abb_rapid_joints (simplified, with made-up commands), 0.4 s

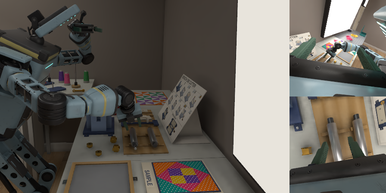R joints 95 52 -72 93 -89 62 -58, 586 -230 83, 24 47 -85, 96 -1 27, 53. L joints 108 47 -30 139 78 -57 -139, 373 73 516, 49 -87 -7, -87 -50 2, 110. Torso joints 407. Base. Camera 490 -1409 554, 12 96 -26, 99 -12 2
T_ROB_R: MoveAbsJ [94.7,51.8,-72.2,92.7,-89.2,62.3,-58.2], v10, fine, tool0;
T_ROB_R: g_MoveTo 52.6;
T_ROB_L: MoveAbsJ [108.2,47.3,-30.4,138.8,78.4,-56.9,-138.7], v10, fine, tool0;
T_ROB_L: g_MoveTo 110.0;
Set_torso [406.8];
Set_base [0.0,0.0,0.0];

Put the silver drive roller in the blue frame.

T_ROB_R: MoveAbsJ [90.3,50.3,-73.3,90.4,-91.5,57.9,-60.2], v150, fine, tool0;
T_ROB_R: g_MoveTo 46.2;
Set_base [0.0,-0.2,0.0];
